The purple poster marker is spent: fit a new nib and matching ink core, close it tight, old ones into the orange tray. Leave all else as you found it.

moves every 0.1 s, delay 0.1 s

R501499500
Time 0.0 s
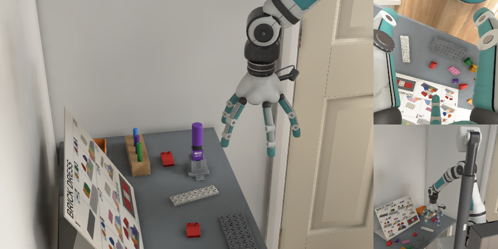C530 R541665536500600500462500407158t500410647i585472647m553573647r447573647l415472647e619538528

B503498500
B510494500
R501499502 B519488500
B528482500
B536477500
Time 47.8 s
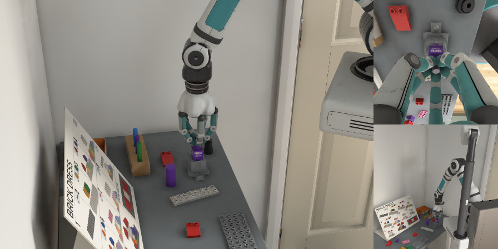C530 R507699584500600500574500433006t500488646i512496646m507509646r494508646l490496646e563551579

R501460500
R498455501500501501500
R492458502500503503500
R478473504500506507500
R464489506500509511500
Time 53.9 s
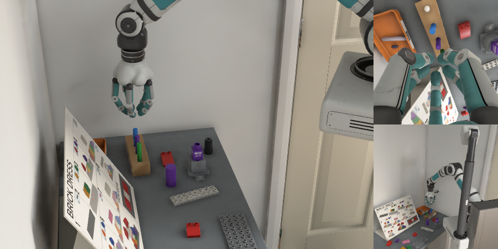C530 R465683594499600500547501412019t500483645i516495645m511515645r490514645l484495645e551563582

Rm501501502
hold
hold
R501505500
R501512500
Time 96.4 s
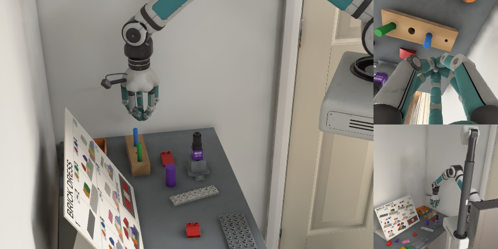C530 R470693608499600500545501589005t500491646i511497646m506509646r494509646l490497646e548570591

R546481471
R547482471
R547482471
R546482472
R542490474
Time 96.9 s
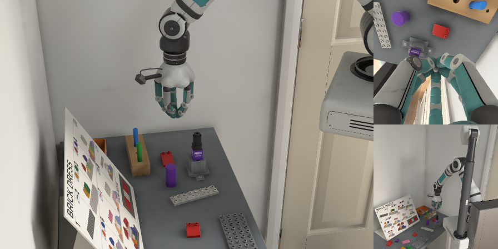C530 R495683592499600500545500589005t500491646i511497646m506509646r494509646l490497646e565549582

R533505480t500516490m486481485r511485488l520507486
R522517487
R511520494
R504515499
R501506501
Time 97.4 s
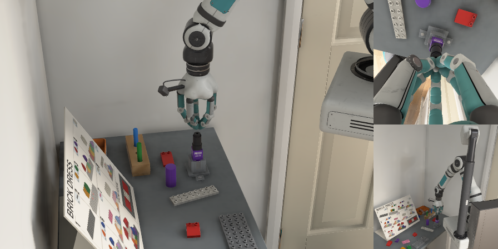C530 R508688584500600500545500589005t500491646i511497646m506509646r494509646l490497646e571545578

hold
hold
R501500500t500518488i479506485m484479482r514482485l523508483
R501502500t500519487i478507485m484478481r514481484l524508482
R501503500
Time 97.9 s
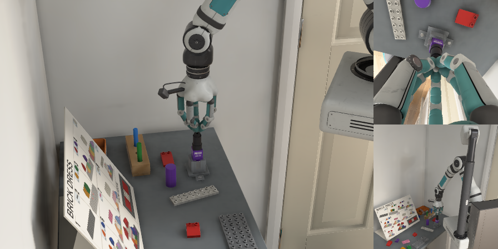C530 R508689584500600500545500589005t500491646i511497646m506509646r494509646l490497646e570545578

R501502500
R501501501
R501501501
R501501501
R501501500
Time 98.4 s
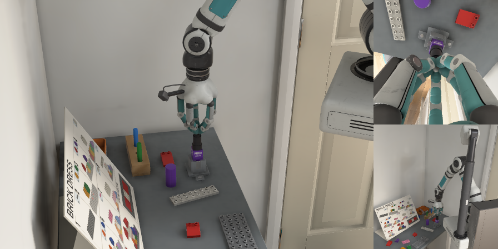C530 R507691584500600500545500589005t500491646i511497646m506509646r494509646l490497646e569546578

R501503500
R501504501t500519487m483478480r514482484l524509482
R502505501
R502507501
R502508501i479506485r514483485
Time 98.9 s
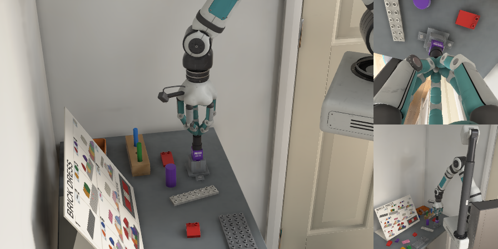C530 R507692584499600500545501589005t500491646i510497646m506509646r494509646l490497646e568547578

R502509500t500518489i477507483m485479482r514480483l524507482
R502510500
hold
hold
R502508501
R502505501
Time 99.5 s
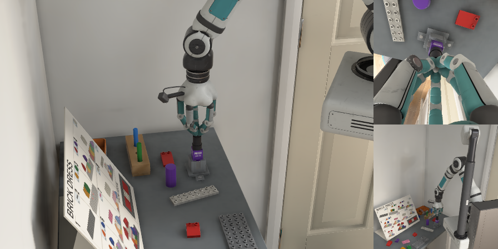C530 R507692584499600500545500589005t500491646i510497646m506509646r493509646l490497646e567547578

R502503501
R502501501
R502499501
R502498501
hold
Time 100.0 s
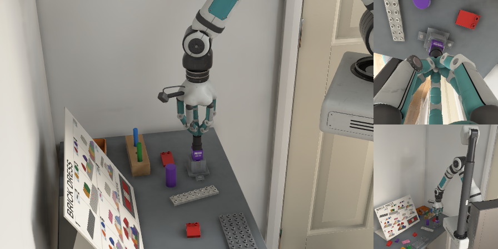C530 R507691584500600500545500589005t500491647i510497646m506509646r493509646l490497646e568547578

R502498500
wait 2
Rt500511493i485504490m490486490r509488490l515505490
R501499501t500502499i497501499m498498499r502498499l503501499
Rt500499500i501500500m500501500r499500500l499500500
Rr499500500
Rt500500499i500500499m500500499r500500499l500500499
R502499500t500500499i500500499m500500499r500500499l500500499
R502493500t500497499i503499499m502502499r498503499l497499499
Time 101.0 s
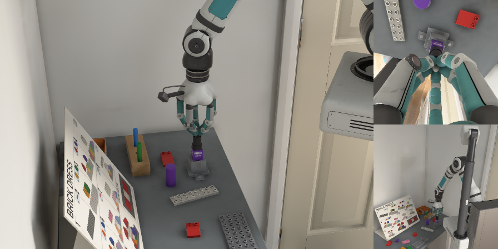C530 R507691584500600500545500589010t500488647i513496647m507511647r492511647l488496647e568547578

R501485500t500491499i508497499m505506499r495507499l492497499
R499475499t500489499i509497500m506507499r495507500l493498500
R495470495t500497500i502499501m502502500r499502501l498499501
R486481487t500499500i502499501m501502501r499502501l498499501
R478499480t500498501i503498501m502503501r498503501l496499501
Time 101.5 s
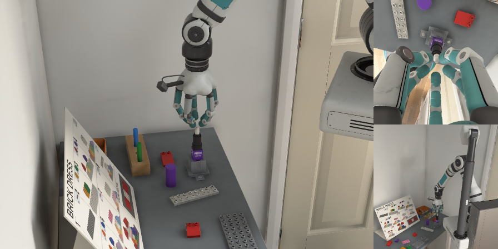C530 R506682583500600500545501589026t500479646i520494646m512517646r488517646l482494646e574543577

R472515474t500493500i508497500m504506500r495506500l492498500
R470524472t500490500i510497500m506508500r494508500l490497500
R475531477i507498500m504506500r496505500
R483534484i503499500
R492529491r499501500
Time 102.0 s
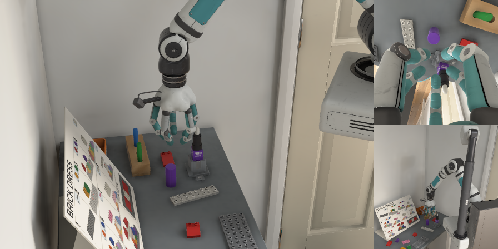C530 R492690570500600500545500589041t500471646i528491646m517523646r483523646l474492646e561552572

R498519497
R501508500
hold
hold
hold
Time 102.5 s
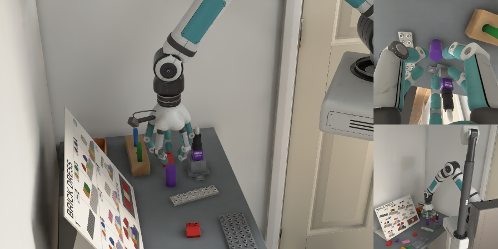C530 R490700567500600500545500589044t500470646i528491647m517524646r482524646l471491647e555558570

R501504501
R501510501
R501518501
R502522501
R502523500
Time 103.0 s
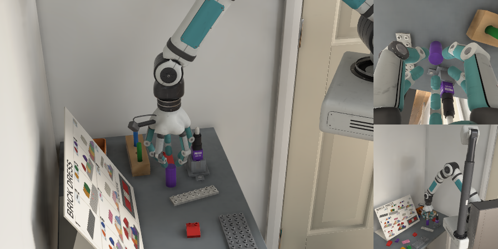C530 R490706567500600500545500589044t500470646i528491647m517524646r482524646l471491647e551563570

R501522500t500501500i498500500m499499500r501499500l502500500
R501518500t500504500i495501500m497496500r503496500l505501500
R501512501
R501506501t500504500i495502500m497496500l505502500
Rt500504500i495502500m497496500r503496500l505502500
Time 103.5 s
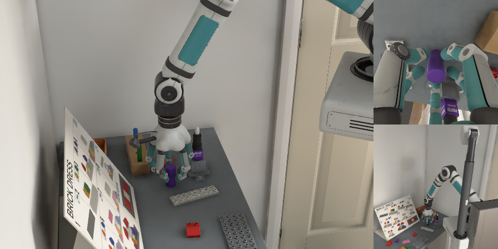C530 R490715567500600500545500589038t500473646i525491647m516522647r484522646l475491647e547568570

Rt500504500i495502500m497496500r503496500l505502500
Rt500504500i495502500m497496500l505502500
Rt500504500i495502500m497496500r503496500l505502500
Rt500504501i499500500m499498500r503496500l501500500
Rt500504500m500500499r500500499
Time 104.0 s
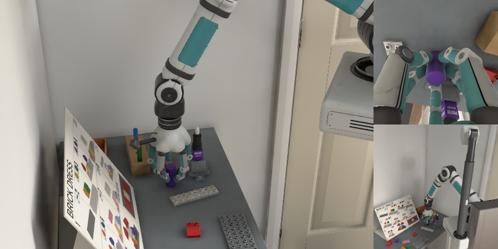C530 R490716567500600500545500589027t500479646i520493648m512517647r487517647l480494648e547568570

Rt500507496i487505493m492489493r507490493l514504493
Rt500515490i475509484m485479485r514481485l525508484
Rt500521485i467511476m480472477r519473478l533511476
R501497500t500521487r519475479l531511477
R501491500i469510477m481474478
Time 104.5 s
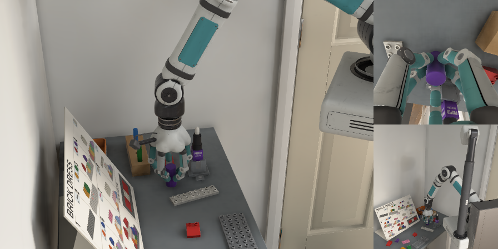C530 R490716567500600500545500589023t500481645i518494646m511516646r488515646l482494646e547569570

R502483501t500519488
R505469504
R509458508
R515453514
R520453518
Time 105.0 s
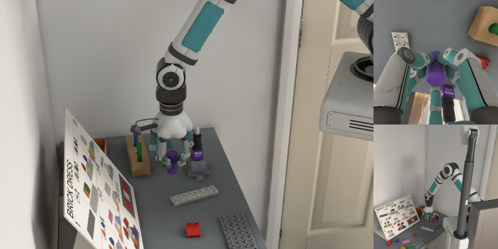C530 R492701570499600500545501589022t500481645i518494646m511516646r488515646l482494646e557556572

R522454520
R523455521i469511478m483473479
R522459520
R520465518
R516483514
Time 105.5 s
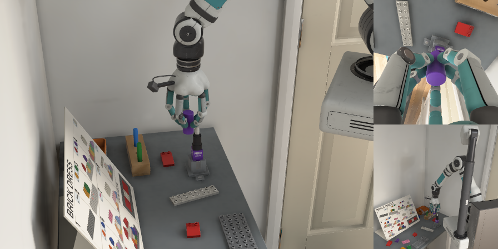C530 R502680579499600499545501589022t500481645i518494646m511516646r488515646l482494646e573543576

R512501511
R506516506
R503522503
R502521501
R501516500
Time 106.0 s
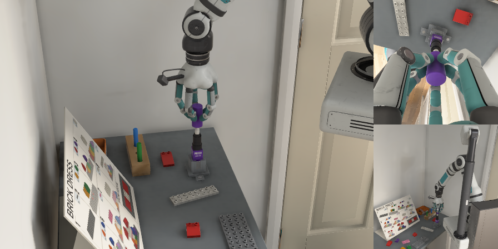C530 R507681584500600499545500589022t500481645i518494646m512516646r488515646l482494646e575542578

R501508500i470512477m481474478r519476480l530511478
hold
hold
R501499501t500521487i468512475m481472476r520475478l532512476
R501502501t500522486i467513474m480471475r521474477l533512475
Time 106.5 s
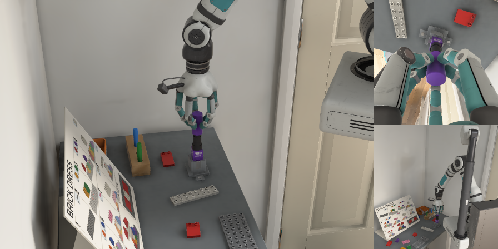C530 R507686584500600500545500589023t500481645i518494646m511516646r488516646l482494646e572544578

R501504501m480470474r521473476l533512474
R501503501i466513473
R501502500
R502501500
R502501500
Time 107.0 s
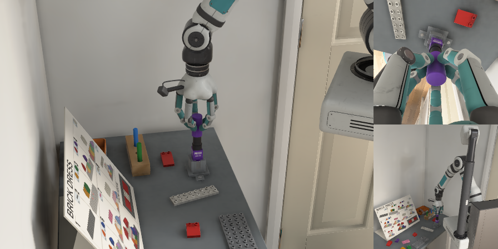C530 R507688584500600500545500589022t500482645i518494646m511516646r489516646l482495646e571545578

R501501501
R501502501
R501503501
R502504500
R501505500
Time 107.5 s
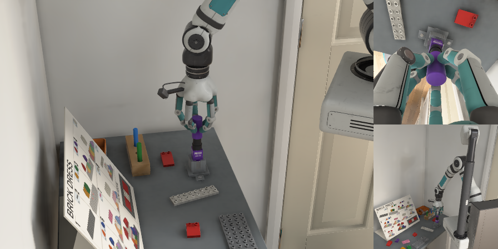C530 R507689584500600500545500589022t500482645i518494646m511516646r489516646l482495646e570546578

R501505500
R501505501
R502505501
R502505501
R501504500
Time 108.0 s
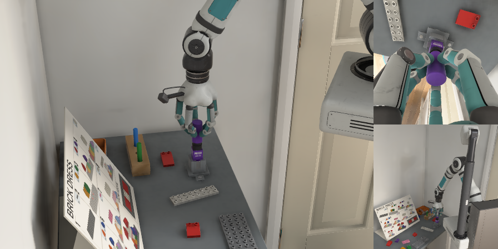C530 R507692584500600500545500589022t500482645i518494646m511516646r489516646l482495646e568547579

R501503500
R501502501
R501502501
R501504501
R502506501
